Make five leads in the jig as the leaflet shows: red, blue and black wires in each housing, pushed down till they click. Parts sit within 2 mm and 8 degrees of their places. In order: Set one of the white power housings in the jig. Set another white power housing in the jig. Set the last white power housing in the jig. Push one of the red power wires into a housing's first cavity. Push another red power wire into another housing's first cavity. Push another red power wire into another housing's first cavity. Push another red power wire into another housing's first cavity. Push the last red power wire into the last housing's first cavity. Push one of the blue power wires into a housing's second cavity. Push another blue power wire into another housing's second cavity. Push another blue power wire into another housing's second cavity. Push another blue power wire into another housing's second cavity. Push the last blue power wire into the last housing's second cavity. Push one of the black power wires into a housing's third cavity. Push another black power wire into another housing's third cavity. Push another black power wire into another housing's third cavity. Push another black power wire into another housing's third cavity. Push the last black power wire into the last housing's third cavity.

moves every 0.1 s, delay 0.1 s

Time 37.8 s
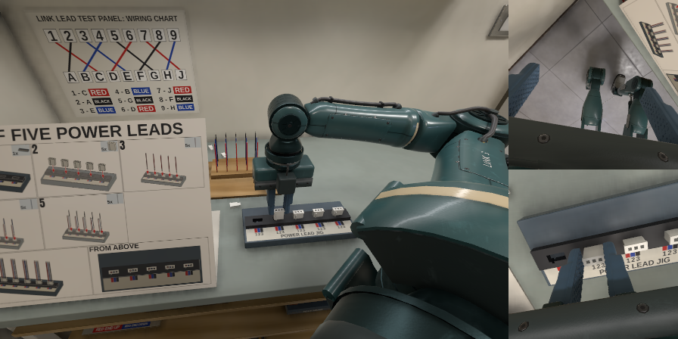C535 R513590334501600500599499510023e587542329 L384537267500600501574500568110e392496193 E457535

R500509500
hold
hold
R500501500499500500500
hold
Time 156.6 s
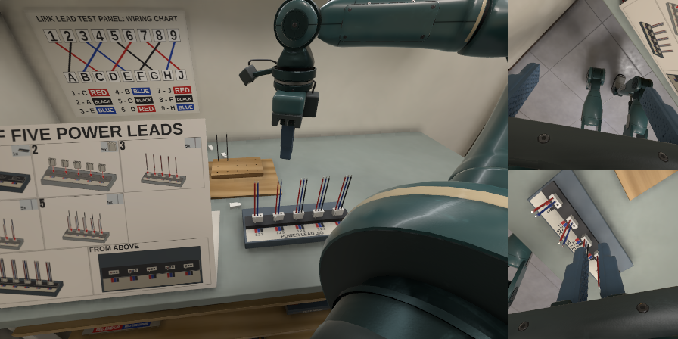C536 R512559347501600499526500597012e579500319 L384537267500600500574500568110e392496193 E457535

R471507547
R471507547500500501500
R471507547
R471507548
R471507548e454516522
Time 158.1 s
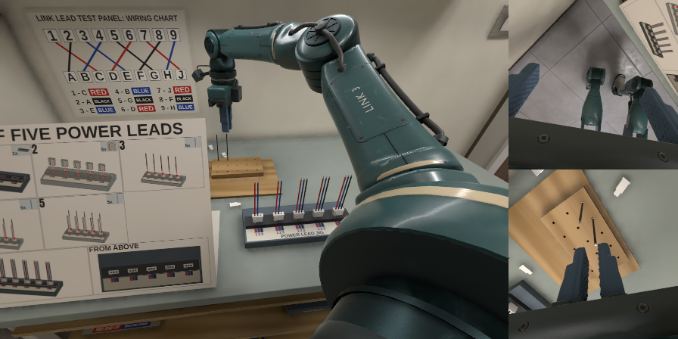C536 R481570396501600498526502596012e528513340 L384537267500600501574500568110e392496193 E457535

R502502501500500501500
R503505500500500502500
R502511500500500502500
R500515500
R499516500
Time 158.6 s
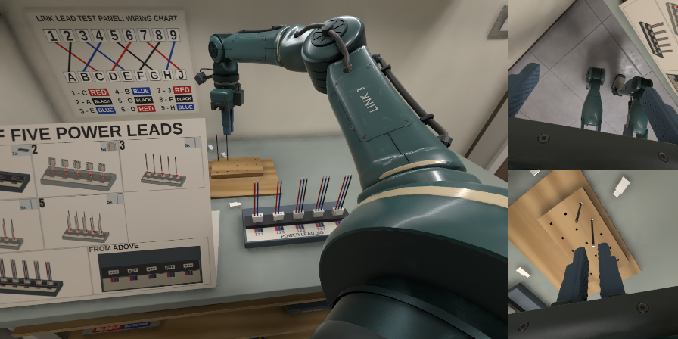C536 R481574396499600498526502597012e531514340 L384537267500600501574500568110e392496193 E457535

R500512500
R501507500
hold
hold
R499500499500500500488
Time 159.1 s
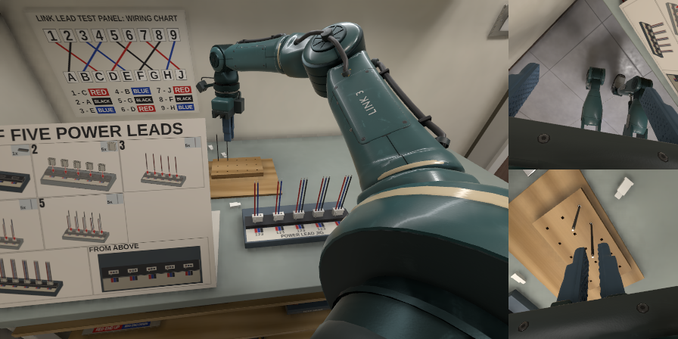C536 R482578397499600498526502596012e531515341 L384537267500600501574500568110e392496193 E457535

hold
R500499500
hold
R500498500
R500492500
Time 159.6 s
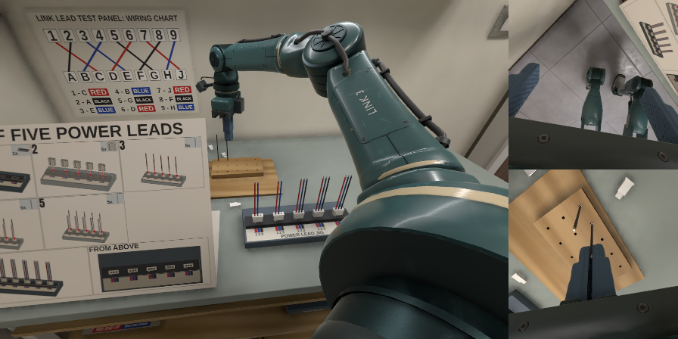C536 R481577396499600498526502596001e531515341 L384537267500600500574500568110e392496193 E457535

R500484500
R502477498
R505474494
R512478480
R519485466
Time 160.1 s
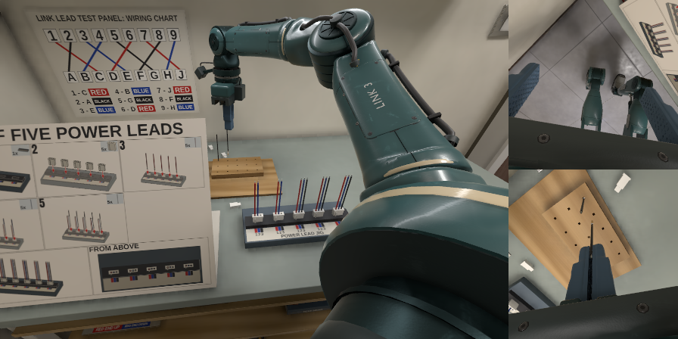C536 R484566392499600498526502596001e536509338 L384537267500600500574500568110e392496193 E457535

R524491458
R525495455500500499500
R526497454
R526496453
R526496454500500499500
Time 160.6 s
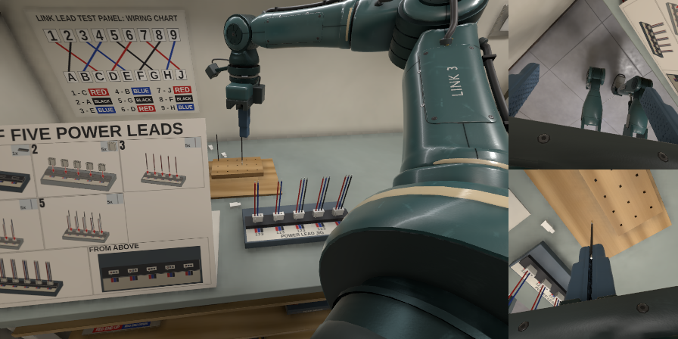C536 R497563368499600499526501597001e562504331 L384537267500600500574499568110e392496193 E457535

R526497454
R526497454
R526497454
R526498455
R524500458500500499500
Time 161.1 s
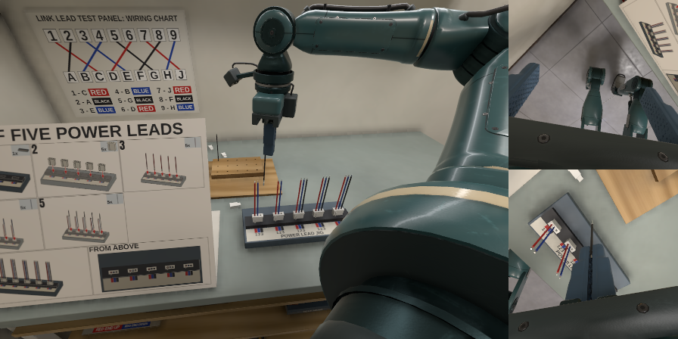C536 R511561344500600500526500597001e583512324 L384537267500600500574499568110e392496193 E457535

R519505466
R514510476
R508512487
R503511495
R501507499
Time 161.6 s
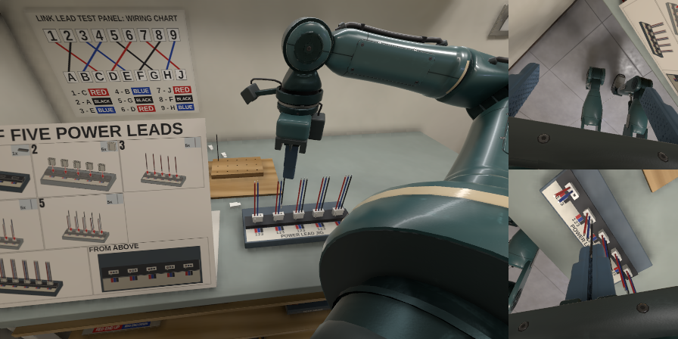C536 R517565332500600500526500597001e590524323 L384537267500600501574500568110e392496193 E457535

hold
hold
hold
R499502500
R499504500500500499500
R500506500
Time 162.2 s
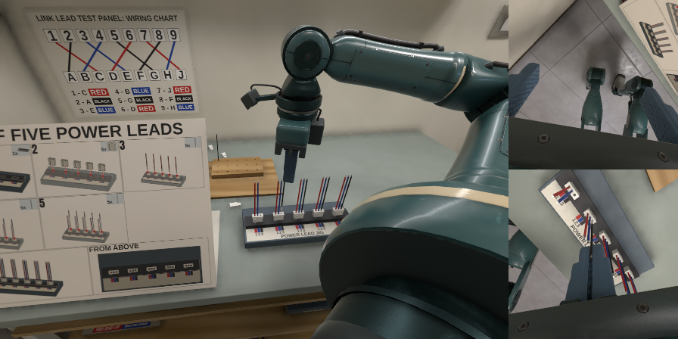C536 R517567332501600499526500597001e590524323 L384537267500600500574500568110e392496193 E457535

R500508500
R500510500
R500512500
R500513500
R500511500
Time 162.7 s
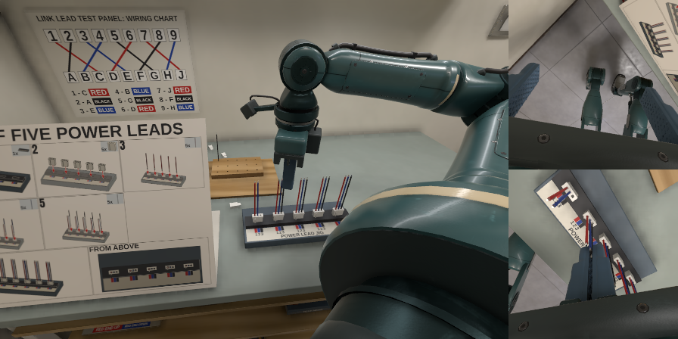C535 R517571332501600500526500597001e590526324 L384537267500600501574500568110e392496193 E457535

R500509500
R500506500
R500501500
R500496500
R501495500
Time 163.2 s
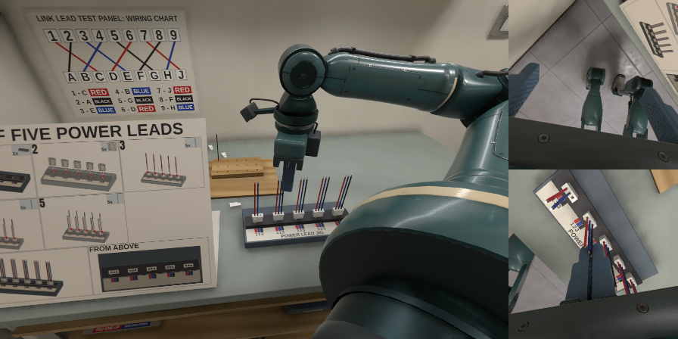C536 R517571332501600499526500597001e590526324 L384537267500600500574500568110e392496193 E457535

hold
hold
hold
R500503500
R500505500500500500511
R500504500
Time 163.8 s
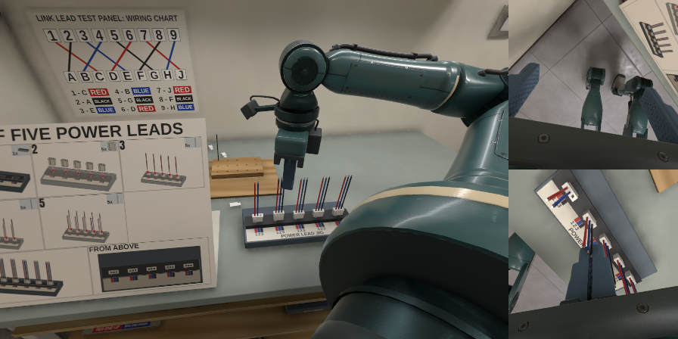C536 R517571332501600499526500597001e590527324 L384537267500600501574500568110e392496193 E457535

hold
hold
R500499500
R500492500
R500483501
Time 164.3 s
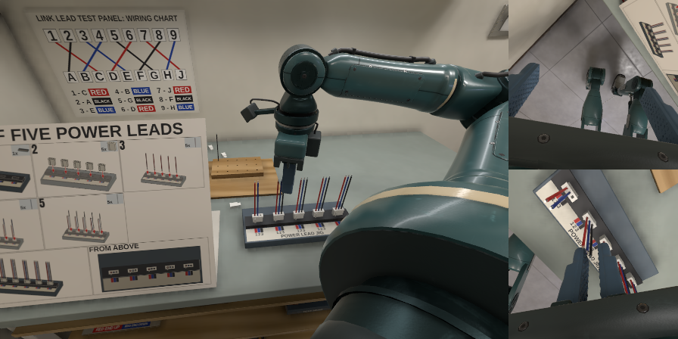C536 R517570332501600499526500597012e590526324 L384537267500600500574500568110e392496193 E457535

R499474502
R496469506
R487475517
R479487529
R473498538501500501500
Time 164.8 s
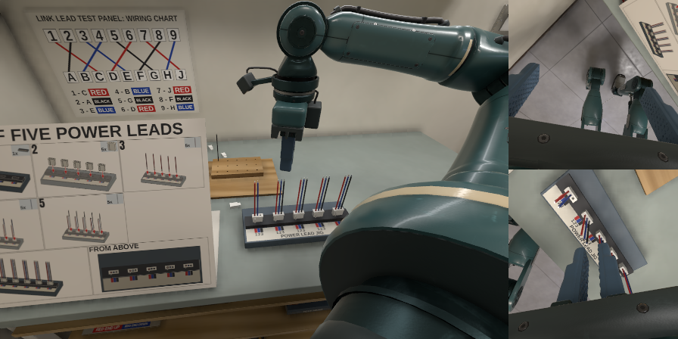C535 R513558338501600499526500597012e584510323 L384537267500600501574500568110e392496193 E457535

R471504542
R470507543
R470508543501500501500
R470508543
R470507543501500501500
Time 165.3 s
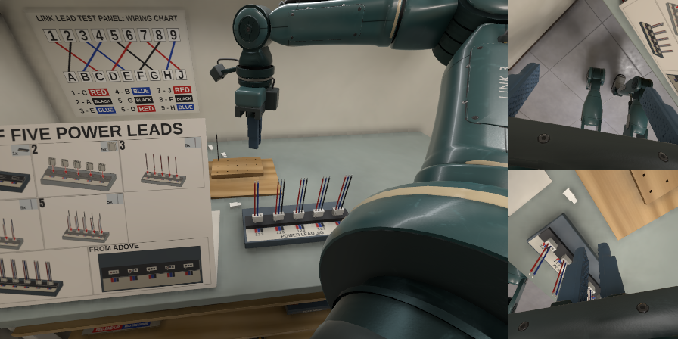C536 R496561363500600500526500597012e563501329 L384537267500600501574500568110e392496193 E457535

R470507543501500501500
R471508543502500502500
R471508543
R472508541
R476509536
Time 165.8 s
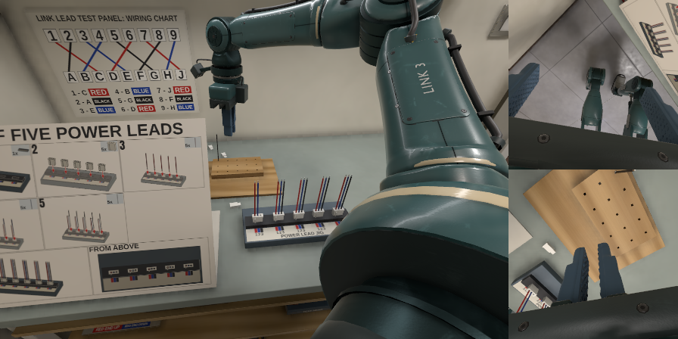C536 R481565383499600501526499597012e538505336 L384537267500600501574500568110e392496193 E457535

R482510529501501501500
R489510518
R495509509
R499505504
R500502501
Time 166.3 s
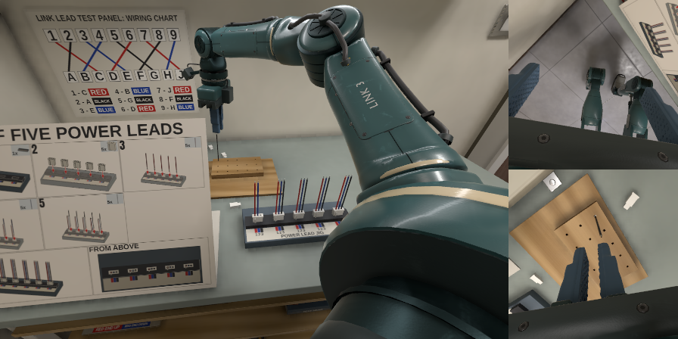C536 R474570394498600502527499596012e528511339 L384537267500600501574500568110e392496193 E457535

hold
hold
R499501504498499499500e495512504
R500505508496499499500e490523508
R501513506496500499500e493519505
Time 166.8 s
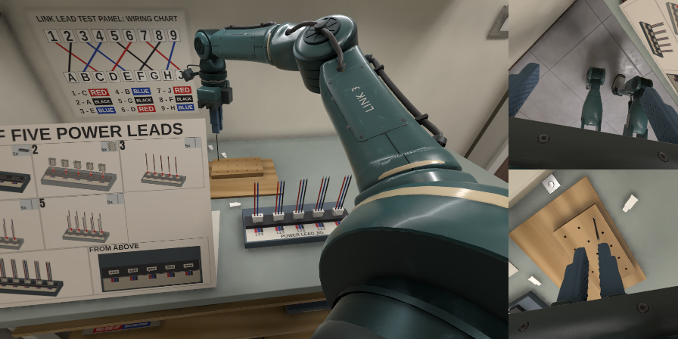C535 R474571396499600499526501597012e526516341 L384537267500600501574500568110e392496193 E457535

R501516501e500510503
R499514499
R500512500
R500508500
hold
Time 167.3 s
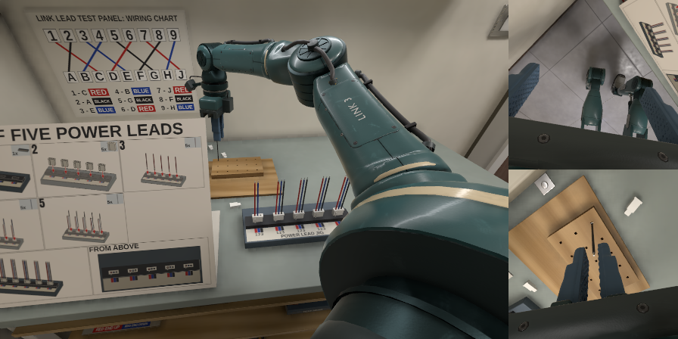C536 R474578396499600498526502597012e526519342 L384537267500600500574500568110e392496193 E457535

hold
R501499501500500500488
hold
R500500500
hold
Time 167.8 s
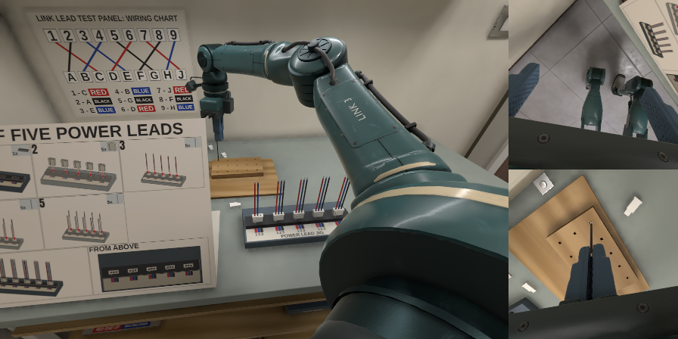C536 R474577396499600498526502597002e526519342 L384537267500600501574500568110e392496193 E457535

R500499500
R500493500
R500484500
R501476498
R503474494
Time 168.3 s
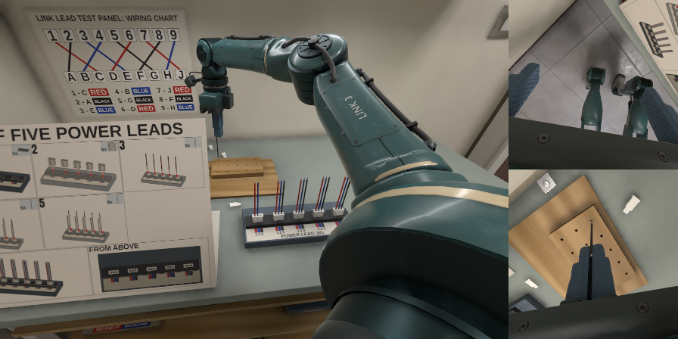C536 R475570395499600498526502597001e526517341 L384537267500600500574500568110e392496193 E457535

R510478480
R517484466
R522490458
R523495454500500500500
R523497453
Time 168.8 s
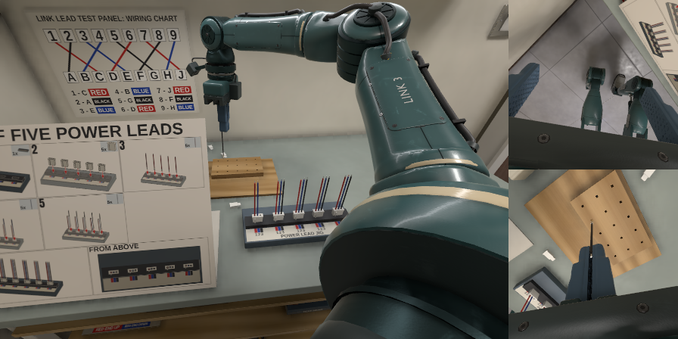C536 R483563378499600499526501597001e547508338 L384537267500600500574500568110e392496193 E457535

R523497452500501499500
R523496453
R523496453
R523497453
R523497453500500499500
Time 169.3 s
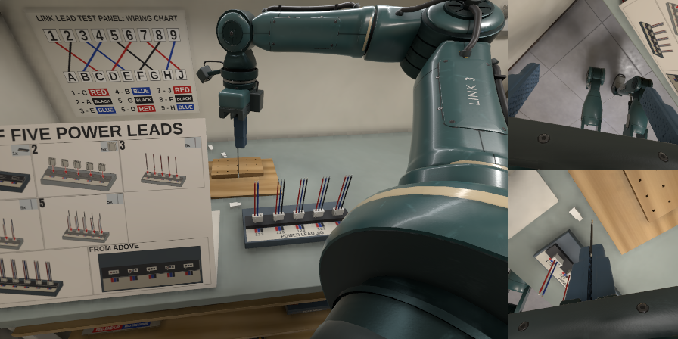C536 R495561353499600500527501596001e568508332 L384537267500600500574499568110e392496193 E457535

R523498454
R521500457
R517505465499500499500
R512510475
R507512487
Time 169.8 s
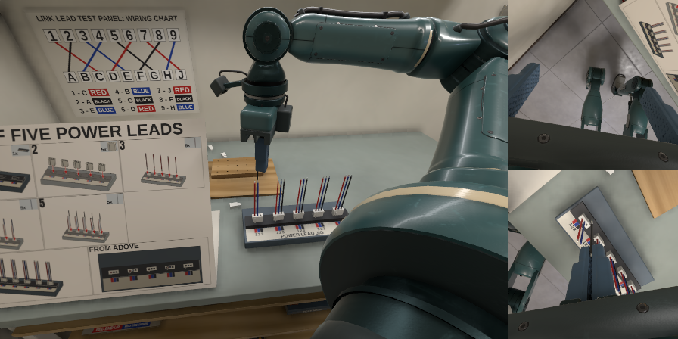C536 R505563332500600500527500596001e580514328 L384537267500600500574499568110e392496193 E457535

R502511496
R500507499
hold
hold
hold
R500502500
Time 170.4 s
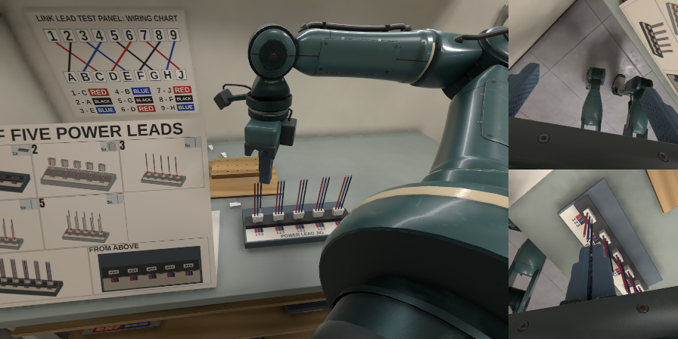C536 R505566331500600500527500596001e580515328 L384537267500600500574500568110e392496193 E457535

R500504500500500499500
R500506500
R499508500
R500511500
R500512500
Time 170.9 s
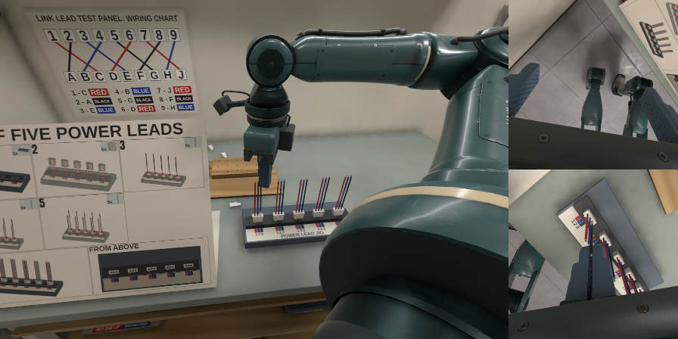C535 R505569331501600500527500596001e580516329 L384537267500600501574500568110e392496193 E457535

R500513500e500508503
R500513500
hold
R501507500
R501502500
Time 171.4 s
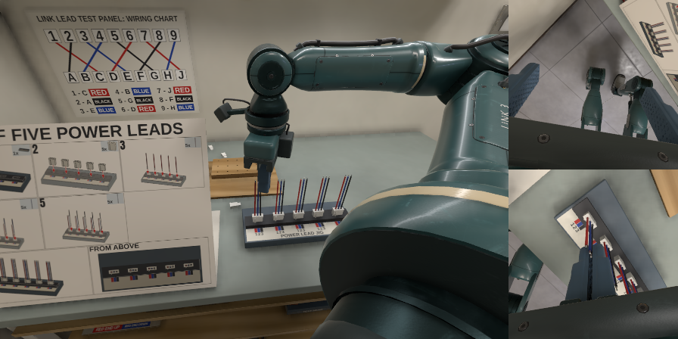C535 R505571331501600500527500596001e580517329 L384537267500600501574499568110e392496193 E457535

R501497500
R501497500
hold
R501499500
hold
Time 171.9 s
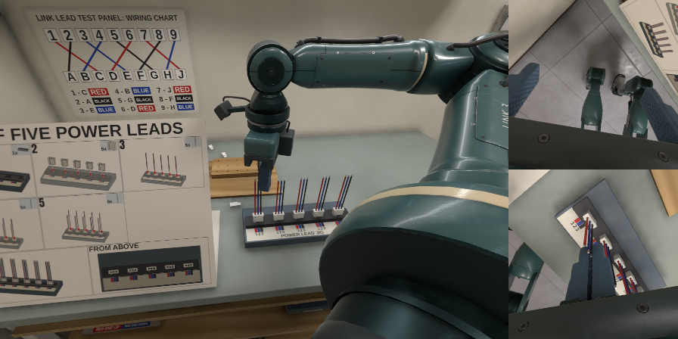C536 R505570331501600500527500596001e580517329 L384537267500600501574500568110e392496193 E457535

hold
R500502500
R500505500500500499511
hold
hold
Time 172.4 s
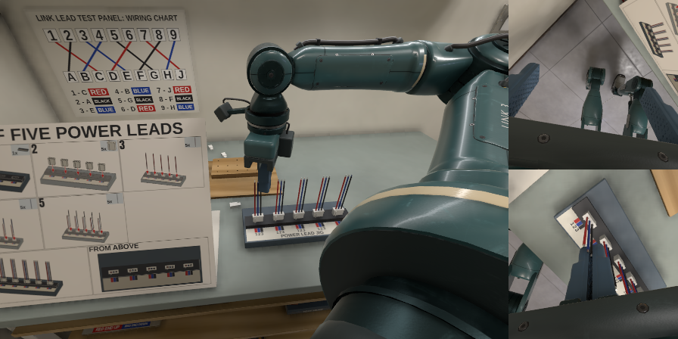C536 R505572331501600500527500596011e580517329 L384537267500600501574500568110e392496193 E457535

hold
R500499500
R500493500
R500484500
R500472497
R501463493
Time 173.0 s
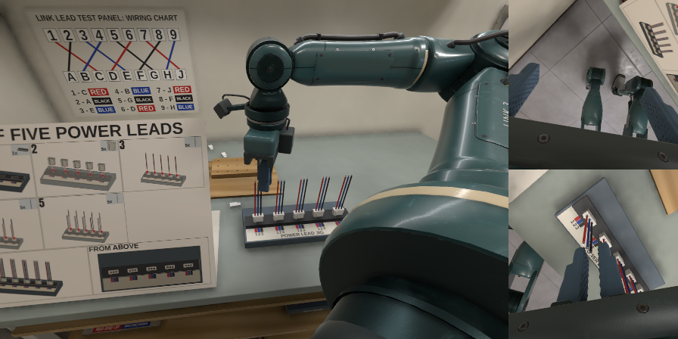C536 R505565331502600500527500596012e579514328 L384537267500600500574500568110e392496193 E457535

R502463481
R503468470500499500538
R504477468
R504485472e501493495
R502491480
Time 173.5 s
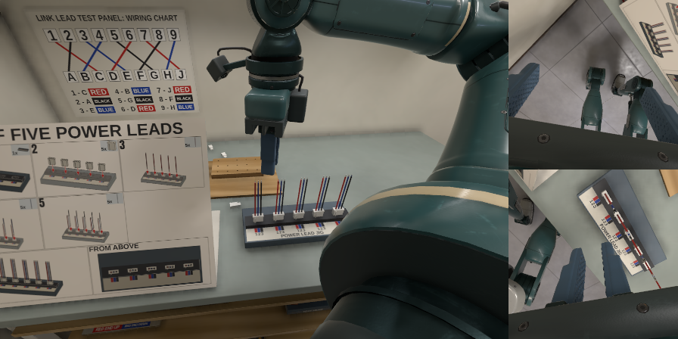C535 R507550319501600500526499597028e580507324 L384537267500600500574500568110e392496193 E457535

R501495487
R501497494
hold
R500500500
hold
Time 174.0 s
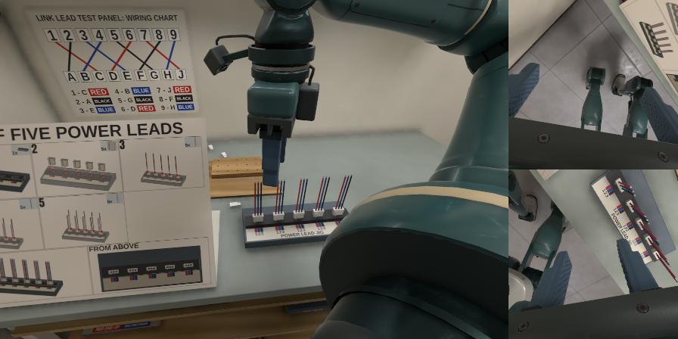C536 R507548314501600500526500597050e580506323 L384537267500600500574500568110e392496193 E457535

hold
hold
hold
hold
hold
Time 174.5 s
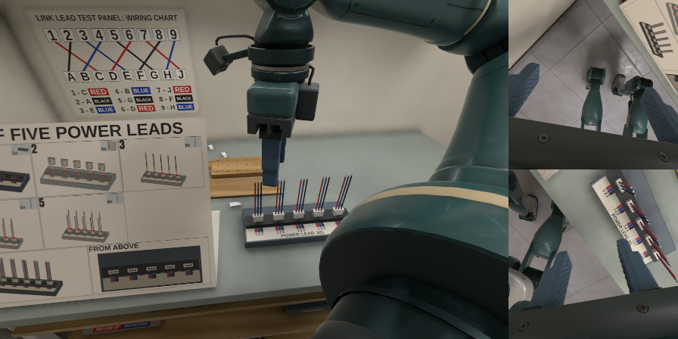C536 R507548314502600500526500597050e580506323 L384537267500600500574500568110e392496193 E457535

hold
hold
hold
hold
hold
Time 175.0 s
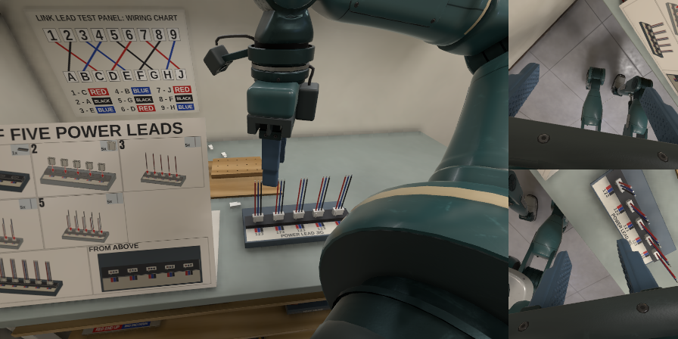C536 R507548314502600500526500597050e580506323 L384537267500600501574500568110e392496193 E457535

done
